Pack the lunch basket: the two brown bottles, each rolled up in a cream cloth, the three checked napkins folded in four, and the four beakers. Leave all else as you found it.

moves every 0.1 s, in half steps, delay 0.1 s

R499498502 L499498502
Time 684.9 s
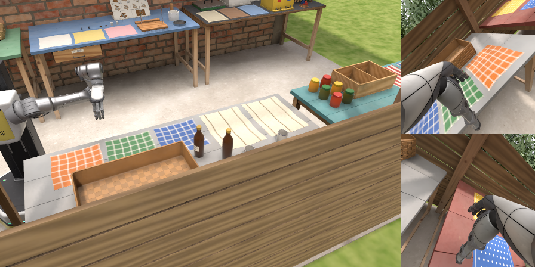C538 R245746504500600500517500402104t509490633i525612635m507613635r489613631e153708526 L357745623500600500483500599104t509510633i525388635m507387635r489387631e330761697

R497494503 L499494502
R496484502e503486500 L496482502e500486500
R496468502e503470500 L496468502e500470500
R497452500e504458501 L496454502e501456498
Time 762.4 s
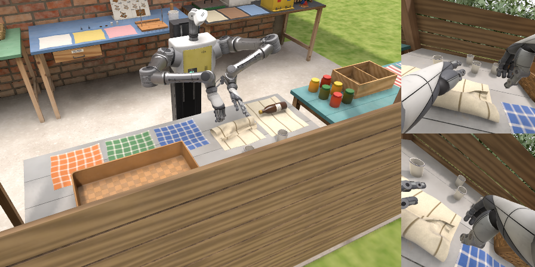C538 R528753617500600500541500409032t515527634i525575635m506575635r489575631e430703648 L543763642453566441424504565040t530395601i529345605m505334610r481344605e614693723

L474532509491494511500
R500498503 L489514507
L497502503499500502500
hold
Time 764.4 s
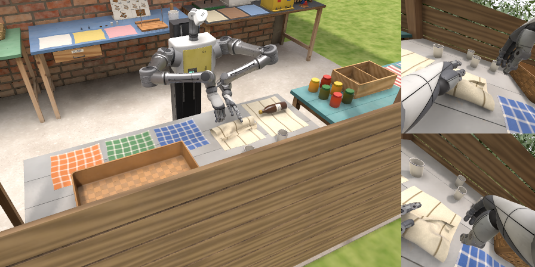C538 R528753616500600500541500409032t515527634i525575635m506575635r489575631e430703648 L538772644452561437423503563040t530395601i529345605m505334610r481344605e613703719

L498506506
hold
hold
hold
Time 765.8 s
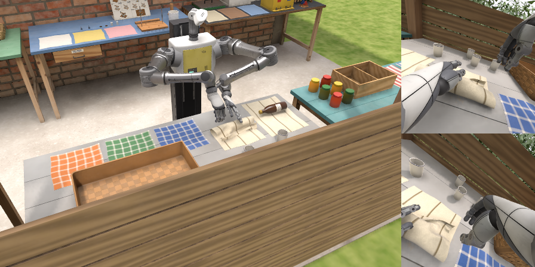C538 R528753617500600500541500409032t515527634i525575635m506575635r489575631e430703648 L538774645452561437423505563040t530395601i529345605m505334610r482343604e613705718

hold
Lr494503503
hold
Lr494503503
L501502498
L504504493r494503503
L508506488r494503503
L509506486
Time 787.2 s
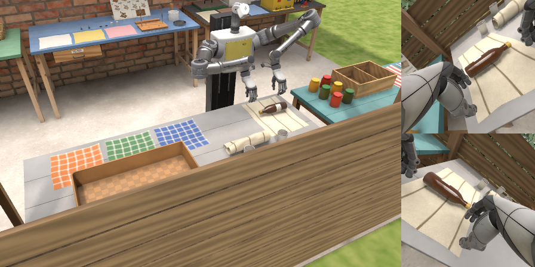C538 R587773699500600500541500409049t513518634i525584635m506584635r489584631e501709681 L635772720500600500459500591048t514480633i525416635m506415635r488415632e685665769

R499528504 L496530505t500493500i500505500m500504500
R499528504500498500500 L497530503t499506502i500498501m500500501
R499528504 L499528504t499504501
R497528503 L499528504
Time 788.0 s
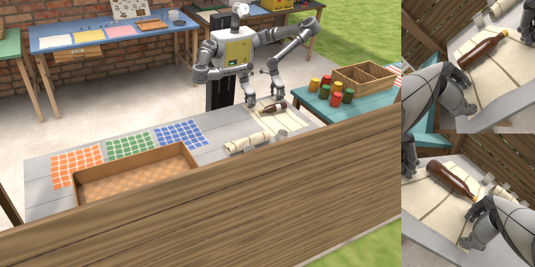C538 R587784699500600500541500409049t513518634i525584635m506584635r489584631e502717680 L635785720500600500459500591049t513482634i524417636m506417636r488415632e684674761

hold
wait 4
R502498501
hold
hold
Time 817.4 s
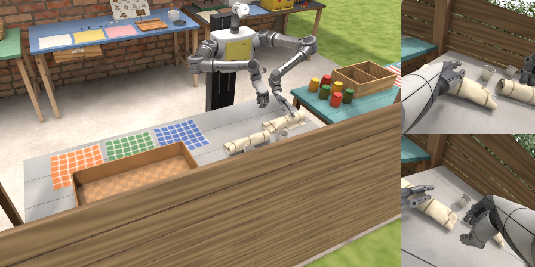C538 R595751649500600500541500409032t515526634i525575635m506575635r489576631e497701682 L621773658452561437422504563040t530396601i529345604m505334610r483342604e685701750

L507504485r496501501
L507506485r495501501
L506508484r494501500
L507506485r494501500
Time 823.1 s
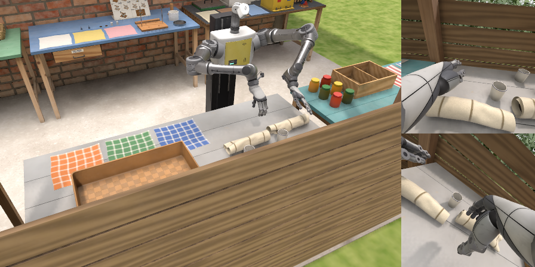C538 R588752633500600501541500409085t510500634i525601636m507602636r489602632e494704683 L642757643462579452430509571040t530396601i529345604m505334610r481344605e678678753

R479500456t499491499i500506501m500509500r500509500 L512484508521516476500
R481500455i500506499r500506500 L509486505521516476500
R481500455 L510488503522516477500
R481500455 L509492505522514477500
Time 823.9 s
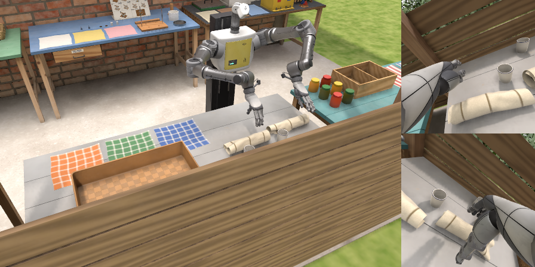C538 R579753613500600500541501409104t509490633i525611635m507612636r489614632e495707682 L646754645486598487450505586040t530396601i529345604m505334610r481344605e673676750

R483500462 L502498504517514480500
R486498473 L502498504514510486500
R493496484 L502496501509506489500
hold
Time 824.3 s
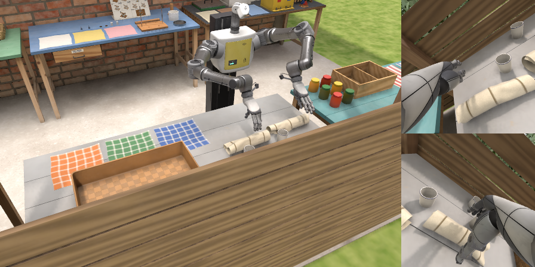C538 R576754605500600500541501409104t509490633i525611635m507612636r489614632e497708681 L647754646498600499458500591040t530396601i529345604m505334610r481344605e669677747

hold
L502498504
hold
R500498503
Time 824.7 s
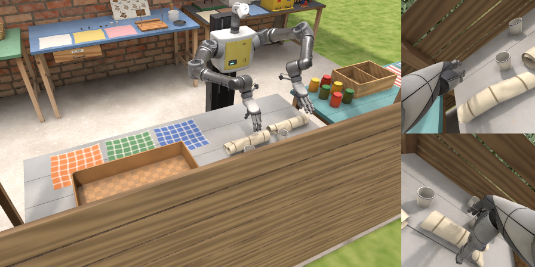C538 R576754605500600500541500409104t509490633i525611635m507612636r489614632e497709681 L647754645500600500459500591040t530396601i529345604m505334610r481344605e669677747

hold
Lt498509510i500505506m500503503
Lt491539529i498517517m501514512r502506506
Lt484576535i497532525m501528520r504515514
Lt482597521i497533522m502541520r507532521
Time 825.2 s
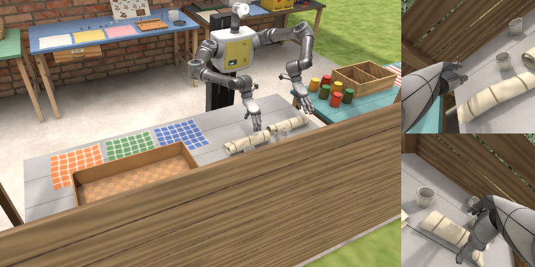C538 R576754605500600500541500409104t509490633i525611635m507612636r489614632e497709681 L647754645500600500458500591061t522433629i527362621m505349623r483350612e669677747

Li498521512m501535512r506534518
Li499513506m501523505r504520509
Lt498518496m500510501r501512504
hold
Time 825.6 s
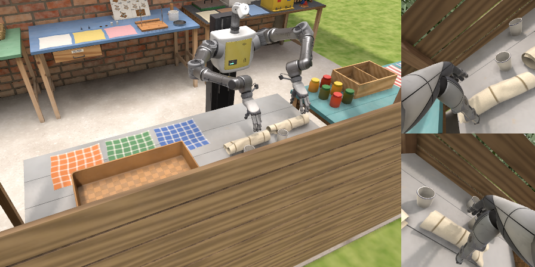C538 R576754605500600500541500409104t509490633i525611635m507612636r489614632e497709681 L647754645500600500458500591103t509505634i525387635m507386635r489382630e669677747

R503500503 L500500503
R504508498 L503510500
R506522492 L504524495
R510536485 L508540491
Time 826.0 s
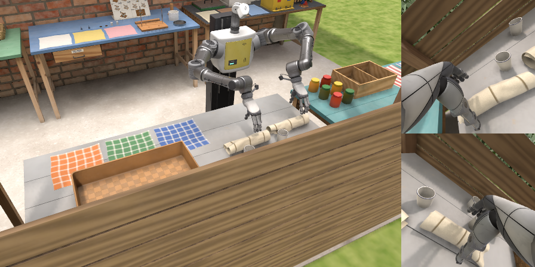C538 R577756604500600500541500409104t509490633i525611635m507612636r489614632e498710681 L648756645500600500458500591104t509510633i525388635m507387635r488386631e669679746

R511548483 L508550488
R512554489 L506556492
R506556492 L504556498
R504556498 L502554501e490534481
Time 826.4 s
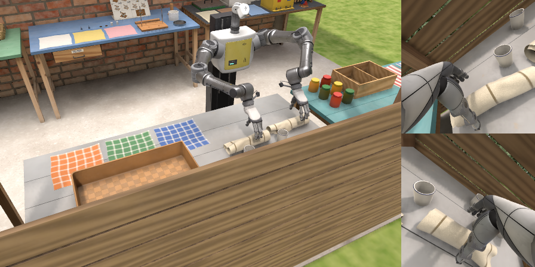C538 R579767600500600500541501409104t509490633i525611635m507612636r489614632e502715680 L649767643500600500458500591104t509510633i525388635m507387635r488386631e668685743

R502556501 L500556503
R500556503 L500556503
R500556503 L500554503
R502544504 L500544503
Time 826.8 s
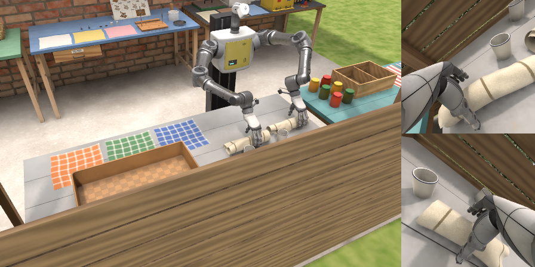C538 R579779600500600500541500409104t509490633i525611635m507612636r489614632e502721680 L649779642500600500458500591104t509510633i525388635m507387635r488386631e667691740

R500530503498500499500 L500530503
R499512504 L502514504
hold
R500498503
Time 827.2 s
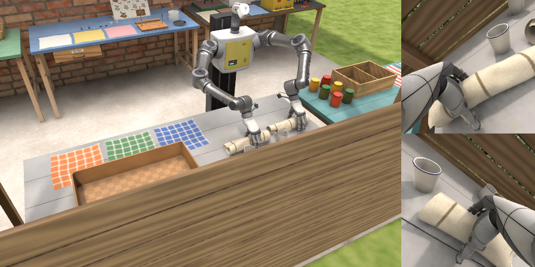C538 R579783600500600500541500409104t509490633i525611635m507612636r489614632e502724680 L649784642500600500458500591104t509510633i525388635m507387635r488386631e667693739

hold
L500498503
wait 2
R500496506
hold
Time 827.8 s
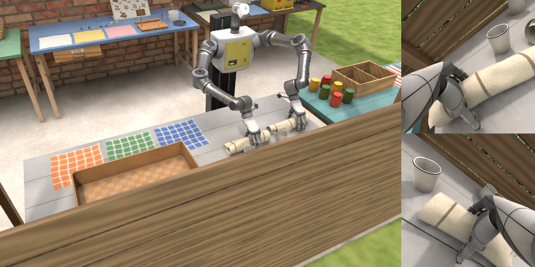C538 R579784600500600500541500409104t509490633i525611635m507612636r489614632e502724680 L649784642500600500458500591104t509510633i525388635m507387635r488386631e667693739

hold
hold
Rt501506501i500498500m500497500r500496500 Lt501496501i500505501m500504500r500504500
Rt501507501i500497500m500495500r500495500 Lt501494501i500506501m500505500r500506500
R500496503t501506501i500498500 Lt501494500i500505500m500505500
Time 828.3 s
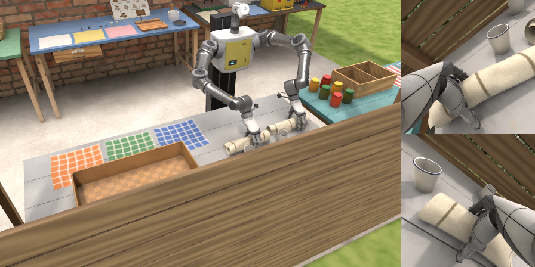C538 R579784600500600500541500409097t509495634i525606637m507610636r489610632e502724680 L649784642500600500458500591099t509507634i525392636m507390635r489390631e667693739

Rt501504500i500502499m500496500r500496500 Lt501496500i500504500m500505500r500506500
Rt501503500i500504498m500496500r500496500 Lt501496500i500504500m500505500r500506500
Rt501503500m500496500r500496500 Lt501495500i500504500m500505500r500506500
Rt501504500i500509498m500496500r500496500 Lt501495500i500504500m500505500r500506500
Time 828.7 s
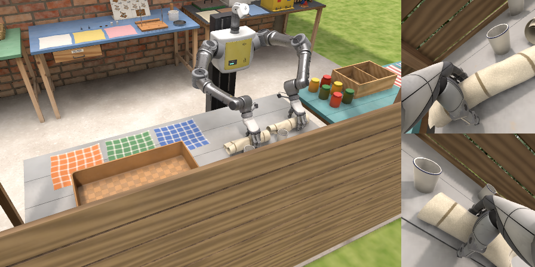C538 R579783600500600500541500409088t510500634i524603637m507604636r489605632e502724680 L649784642500600500458500591087t510500634i525398636m506397635r489398631e667693739

Rm500496500r500496500 Lt501495500i500503500m500505500r500506500
Rt501504500m500495500r500496500 Lt501495500i500504500m500505500r500506500
Rt501504500m500495500r500496500 Lt501495500m500505500r500506500
Rm500495500r500496500 Lt501495500i500504500m500505500r500506500
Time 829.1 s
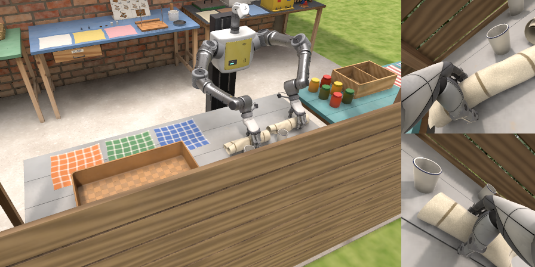C538 R579783600500600500541500409084t511504634i524610636m507599636r489600632e502724680 L649784642500600500458500591075t511494634i525403636m506403635r489405631e667693739

Rt501504500m500495500r500496500 Lt501495500i500504500m500505500r500505500
Rt501504500m500495500r500496500 Lt501495500i500504500m500505500r500505500
Rm500495500r500496500 Lt501495500i500504500m500505500r500505500
Rt501504500m500495500r500496500 Lt501495500i500504500m500505500r500505500
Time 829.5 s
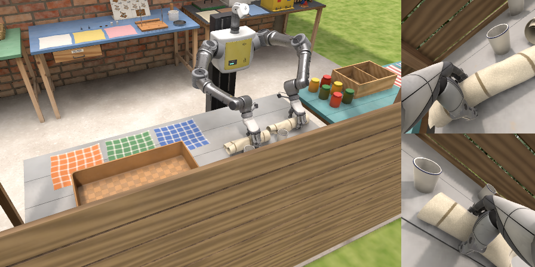C538 R579783600500600500541500409076t512509634i524610636m506592636r489595632e502724680 L649784642500600500458500591064t512488634i525407636m506409635r489412631e667693739

Rm500495500r500496500 Lt501496500i500504500m500505500r500505500
Rt501504500m500495500r500495500 Lt501496500i500504500m500505500r500505500
Rt501504500m500495500r500495500 Li500504500m500505500
Rm500495500r500495500 Lt501495500i500505500m500505500r500505500
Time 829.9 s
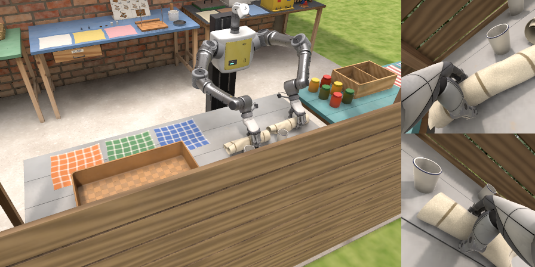C538 R579783600500600500541500409070t512512634i524610636m506587636r489589632e502724680 L649784642500600500459500591058t512487634i525412636m506414635r489414631e667693739

R502496504t501504500m500494499r500495500 Lt500499500i500505500m500505500r500505500
Rr500495500 Lt500499500i500505500m500505500r500505500
Rt500499500m500494499r500495500 Lt500499500i500505500m500506500r500505500
Rr500495500 Lt500498500i500506500m500506500r500505500
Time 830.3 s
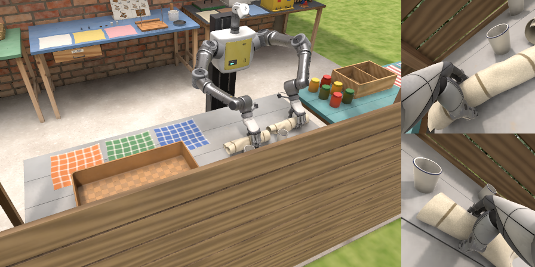C538 R579783600500600500541500409070t512511634i524610636m506585636r489586632e502724680 L649784642500600500459500591057t512490634i525417636m506417636r489417632e667693739

Rr500495499 Lt500498500i500506499m500506499r500506500
Rt500501500m500494500r500494499 Lt500498500i500507499m500507499r500506500
Rt500501500 Lt500498500m500507499r500506499
Rt500501500m500494500r500495500 Li500505500r500507499
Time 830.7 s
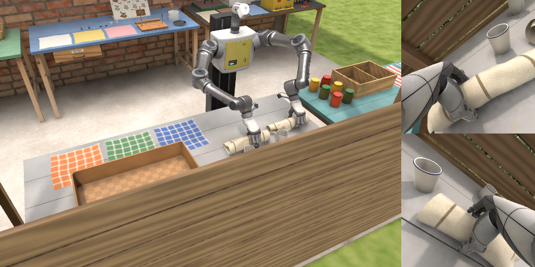C538 R579783600500600500541500409072t512508634i524610636m506582636r489582631e502724680 L649784642500600500458500591057t511495634i525421635m506422636r489422632e667693739

Rt500501500m500493499r500495500 Lt500497500i500505500m500506499
Rt500501500r500495500 Li500505500m500506499r500506500
Rt500501500m500493499r500494500 Lt501496500i500506499m500506499r500506500
Rm500493499r500494500 Lt501496500i500507499m500507499r500502499
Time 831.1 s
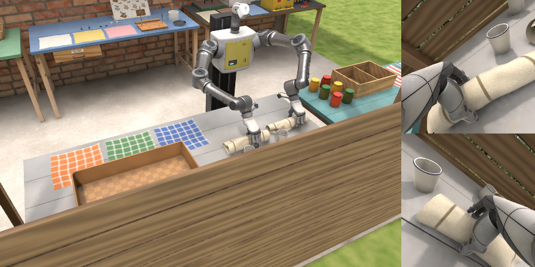C538 R579783600500600500541500409073t511505634i524610636m506578636r489579632e502724680 L649784642500600500458500591057t511497634i525424636m506424636r489424632e667693739

Rt500502500r500494499 Lt501496500m500501499
Rt500502500m500493499r500493499 Lt501489501i499506499m500504499r500504499
Rm500493499r500493499 Lt502474499i498513497m500508497r500504499
Rm500498499r500497500 Lt503461495i498520494m500512496r500506498
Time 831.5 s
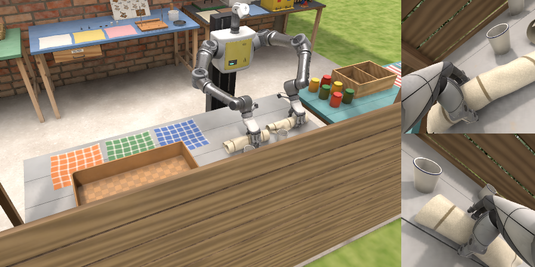C538 R579783600500600500541499409075t511502633i524610636m506575636r489575632e502724680 L649784642500600500458500591056t511497634i525424636m506425636r488424632e667693739

Rt501517501i500495502m500495498r500513499 Lt503458494i498522493
Rt502531498i500487503m500491496 Lt503458493m500513495
Rt503541494i499481503m500487495 Lt503458493i497523493r500506499
Rt503538493i499484502m500483494r500502500 Lt503458493m499514495
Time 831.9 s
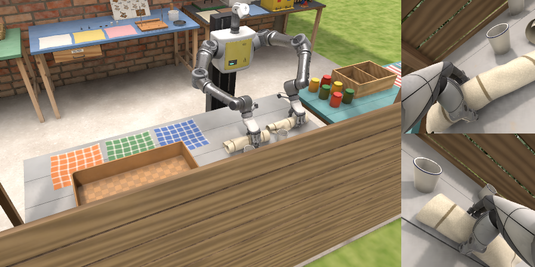C538 R579784600500600500541500409062t512512634i524597638m507583637r489588631e502724680 L649784642500600500458500591054t511495634i525424636m507425636r489423632e667693739

Rt503535493i500489500m499477494r500495500 Lt503458493
Rt502532493i500493499m499472493 Lt503458493
Rt502532493i500494499 Lt503458493
Rt503533492i500494499m500471492r500495499 Lt503458493
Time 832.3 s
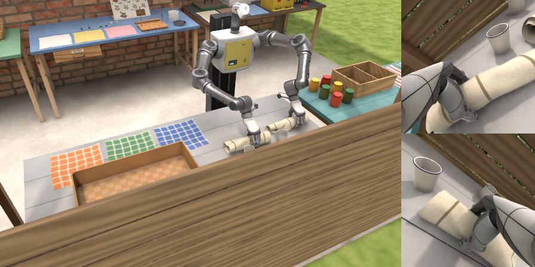C538 R579784600500600500541500409054t513516634i524588638m506585639r489586632e502724680 L649784642500600500458500591054t511495634i525424636m506424636r488423632e667693739

Rt503534492i500494499m500471492r500495499 Lt503458493
Rt503535491m499470491 Lt503458493
R502488504t503535491i500493499 L500492506t503458493
Rt503536491i500492499m499469491r500495499 L500490506t503458493
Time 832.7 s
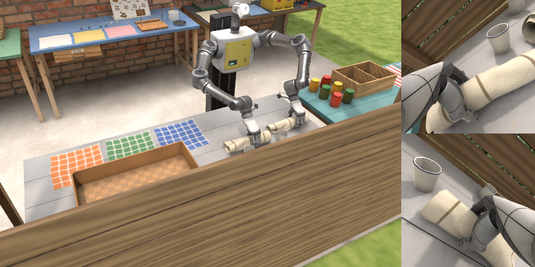C538 R579784600500600500541500409053t513516634i524588637m507584639r488586631e502724680 L649784642500600500458500591054t511495634i525424636m506424636r488423632e667693739

Rt503536491 Lt503458493
Rt503537490i500491498m499468490 Lt503458493
Rt504542488i500488497m498464489 Lt503458493
Rt504542488 Lt503458493
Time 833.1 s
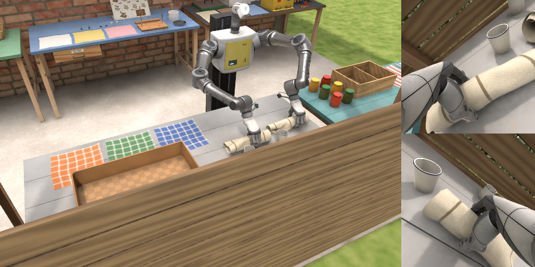C538 R579783600500600500541500409052t513516634i524586636m506582640r489586631e502723680 L649784642500600500458500591054t511495634i525424636m506424636r488423632e667693739

Rt504542489 Lt503458493
Rt504542489r500495500 Lt503458493
Rt505542488 Lt503458493
R499494504t505543488m501465488 Lt503458493
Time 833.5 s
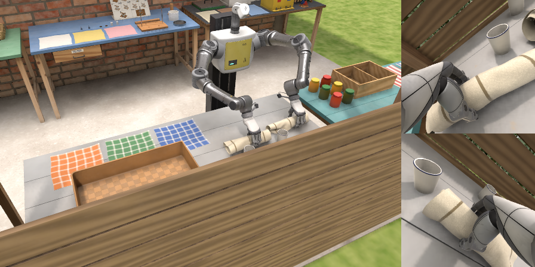C538 R579783600500600500541500409052t513515634i524586636m505581641r488585632e502723680 L649784642500600500458500591054t511495634i525424636m506424636r488423632e667693739

Rt505543488r500495499 Lt503458493
Rt505543488 Lt503458493
Rt505543488i499489498 Lt503458493
Rt505543488 Lt503458493
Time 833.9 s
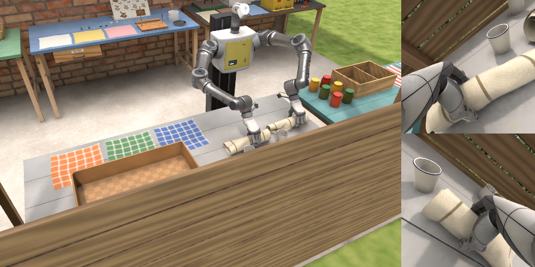C538 R579783600500600500541500409052t513515634i525585635m508581641r489585632e502723680 L649784643500600500458500591054t511495634i525424636m506424636r488423632e667693739

Rt505543488m497465488 Lt503458493
Rt505543488 Lt503458493
Rt505543488 Lt503458493
Rt505543488 Lt503458493
R500492506t505543488m499465488 Lt503458493
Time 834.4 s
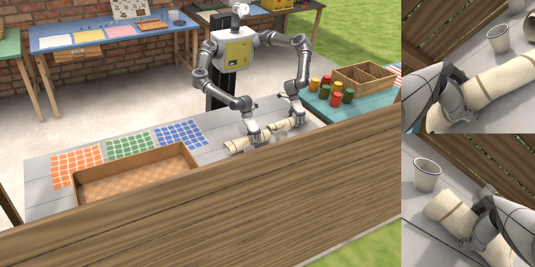C538 R579783600500600500541500409052t513515634i524585635m506581641r488585631e502723680 L649784642500600500458500591054t511495634i525424636m506424636r488423632e667693739

R500482506t505543488 L500482506t503458493
R499468507t505543488 L499468507t503458493
R498450509t505543488 L501450508501502498500t503458493
R498434512t505543488 L499438510t503458493
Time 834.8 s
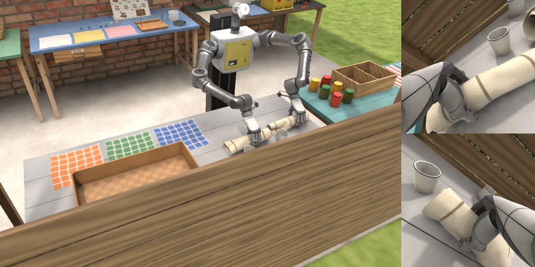C538 R578779601500600500541500409052t513515634i524585635m506581641r488585631e500721680 L649779643500600500459500591054t511495634i525424636m506424636r488423632e667690741

R497428513t505543488 L501432508t503458493
R497430513t505543488 L501434508t503458493
R496434515502500501500t505543488 L502436507t503458493
R496436515t505543488 L499434507t503458493
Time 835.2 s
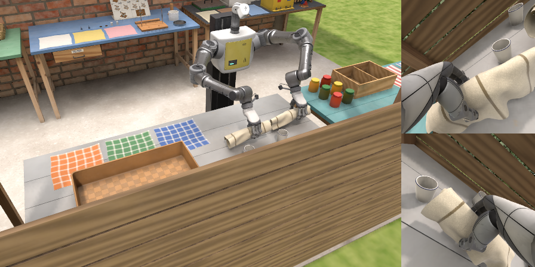C538 R578766603500600500541500409052t513515634i524585635m506581641r488585631e498715681 L649767644500600500459500591054t511495634i525424636m506424636r488423632e669684744

R493434515t505543488 L499434507t503458493
R493434515t505543488 L499434507t503458493
R493434515t505543488 L499436507t503458493e495480506
R491436516t505543488 L500436506t503458493
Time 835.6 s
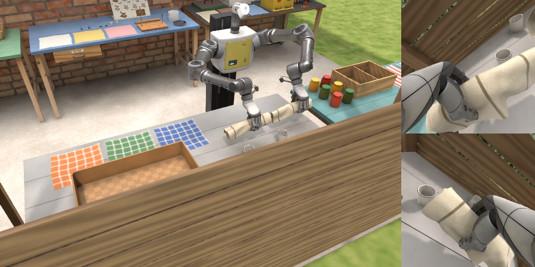C538 R576754605500600500541500409052t513515634i524585635m506581641r488585631e496709682 L649754644500600500459500591054t511495634i525424636m506424636r488423632e669678747

R491436516t505543488 L500434506t503458493
R491436516t505543488 L500436506t503458493
R493448515t505543488 L502448507t503458493
R494460513t505543488 L500462506t503458493
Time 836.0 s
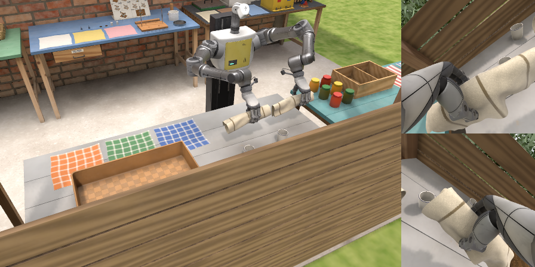C538 R574743608500600500541500409052t513515634i524585635m506581641r488585631e494703683 L649743645500600500459500591054t511495634i525424636m506424636r488423632e669673749

R496478507t505543488 L500476503t504458493m500515495
R499488504t505543488 Lt504458493
Rt505543488 Lt504458493
R502492504499500502500t505543488 Lt504458493i498524493
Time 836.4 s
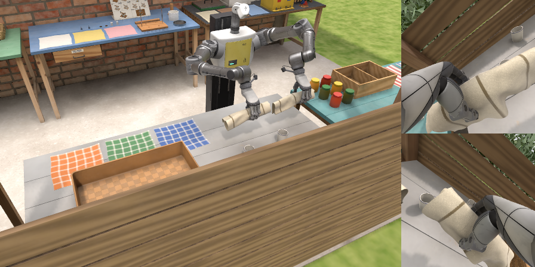C538 R574741608500600500541500409052t513515634i524585635m506581641r488585631e494702683 L649741644500600500459500591054t511495634i525424636m507424636r488423632e669673749

Rt505543488 Lt504458493
R500492506t505543488 Lt504458493
Rt505543488 Lt504458493
Rt505543488 Lt504458493
Rt505543488 L500496506t504458493
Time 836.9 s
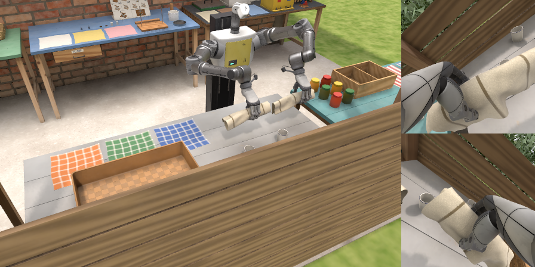C538 R574741608500600500541500409052t513515634i524585635m506581641r488585631e494702683 L649741645500600500459500591054t511495634i525424636m507424636r488423632e669672749

Rt505543488 Lt504458493
Rt505543488 Lt504458493
Rt505543488 Lt504458493
Rt505543488 Lt504458493
Rt505543488 Lt504458493
Rt505543488 Lt504458493
Rt505543488 Lt504458493
Rt505543488 Lt504458493
Rt505543488 Lt504458493
Rt505543488 Lt504458493
Rt505543488 Lt504458493
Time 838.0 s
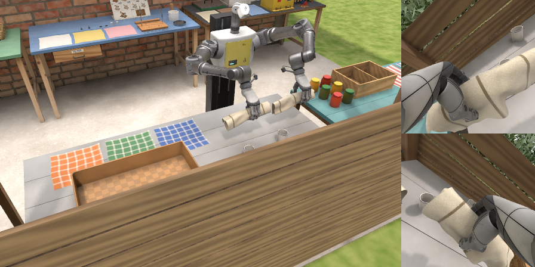C538 R574741608500600500541500409052t513515634i524585635m506581641r488585631e494702683 L649741645500600500459500591054t511495634i525424636m507424636r488423632e669673749

Rt505543488 Lt504458493 B500499500
Rt505543488 Lt504458493 B500498500
Rt505543488 Lt504458493 B501496500
Rt505543488 L499494504t504458493 B501495500
Rt505543488 Lt504458493 B501494500
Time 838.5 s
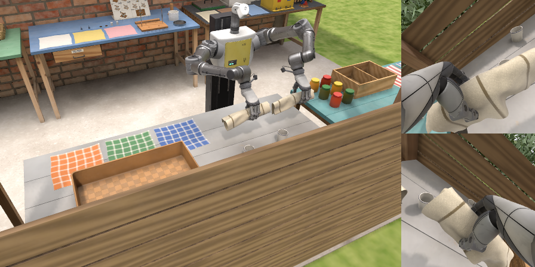C538 R573741607500600500541500409052t513515634i524585635m506581641r488585631e493702682 L648741644500600500459500591054t511495634i525424636m507424636r488423632e668673748

Rt505543488 Lt504458493 B501494500
Rt505543488 Lt504458493 B502492500
Rt505543488 Lt504458493 B502491500
Rt505543488 Lt504458493 B502491500
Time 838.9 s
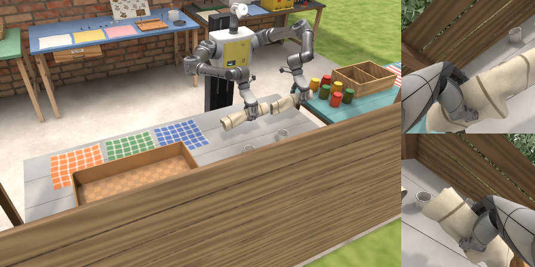C538 R570741606500600500541500409052t513515634i524585635m506581641r488585631e490702680 L645741642500600500459500591054t511495634i525424636m507424636r488423632e665672747

Rt505543488 Lt504458493 B502491500
Rt505543488 Lt504458493 B502490500
Rt505543488 Lt504458493 B502489500
Rt505543488 Lt504458493 B502489500
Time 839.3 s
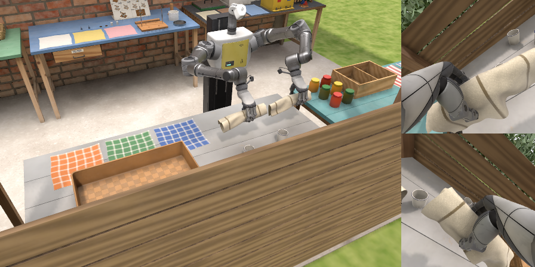C538 R567741603500600500541500409052t513515634i524585635m506581641r488585631e487702678 L642741640500600500459500591054t511495634i525424636m507424636r488423632e662673744

Rt505543488 Lt504458493 B502489500
Rt505543488 Lt504458493 B502489500
Rt505543488 Lt504458493 B502489500
Rt505543488 Lt504458493 B502490500
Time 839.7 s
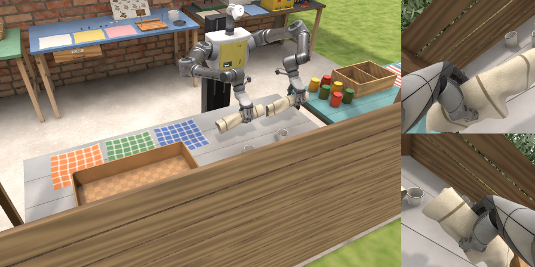C538 R563741601500600500541500409052t513515634i524585635m506581641r488585631e483702675 L638741637500600500459500591054t511495634i525424636m507424636r488423632e658673742

Rt505543488 Lt504458493 B502490500
Rt505543488 Lt504458493 B502491500
Rt505543488 Lt504458493 B501492500
Rt505543488 Lt504458493 B501493500
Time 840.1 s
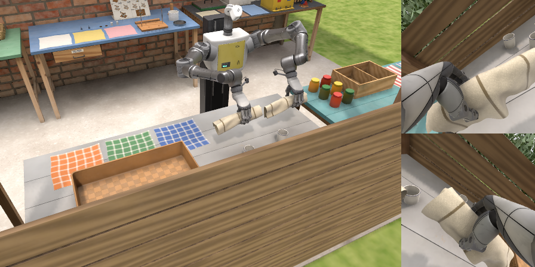C538 R560741598500600500541500409052t513515634i524585635m506581641r488585631e480702673 L635741635500600500459500591054t511495634i525424636m507424636r488423632e655672740

Rt505543488 Lt504458493 B501494500
Rt505543488 Lt504458493 B501495500
Rt505543488 Lt504458493 B501496500
Rt505543488 Lt504458493 B501497500
